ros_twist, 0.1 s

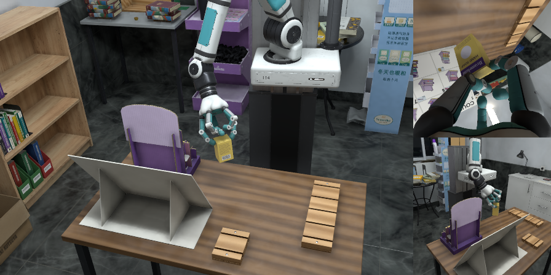R 451 -171 227, 55 36 -76, 67 35 65, 31, tips 0 17 125, 31 -8 146, 16 22 108, -16 22 108, -31 -8 146. Base. Camera 1665 84 1035, -81 -21 -54, -21 98 -6

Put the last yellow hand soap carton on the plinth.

twist: {linear: {x: -0.215, y: -0.176, z: 0.016}, angular: {x: 0.07, y: -0.02, z: -0.66}}
gripper: {position: 0.031}
thumb: {thumb_x: 0.000, thumb_y: 0.000, thumb_z: 0.000}
index: {index_x: 0.000, index_y: 0.000, index_z: 0.000}
middle: {middle_x: 0.000, middle_y: 0.000, middle_z: 0.000}
ring: {ring_x: 0.000, ring_y: 0.000, ring_z: 0.000}
little: {little_x: 0.000, little_y: 0.000, little_z: 0.000}
cmd_vel: {linear: {x: 0.000, y: 0.000}, angular: {z: 0.00}}
